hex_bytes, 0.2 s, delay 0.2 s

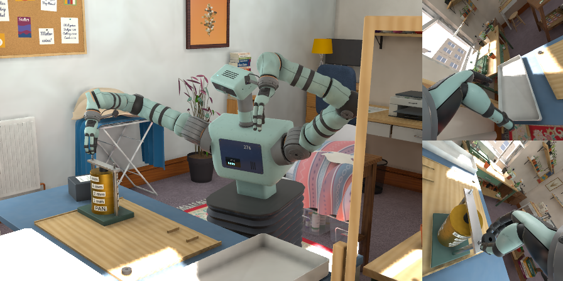R -441 492 1841, 0 100 0, -12 0 -99, 21, tips 13 21 104, 18 53 105, 3 55 105. L 153 324 1536, 1 100 0, 28 0 96, 81, tips 13 10 103, 18 -89 104, 3 -90 105. Base. Camera 1557, 0 24 97, 100 -1 0

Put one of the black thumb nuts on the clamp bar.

7FF7FE825800800800ECA800800800800800800800800800800800800800800800000800800800800800800800800800800800800
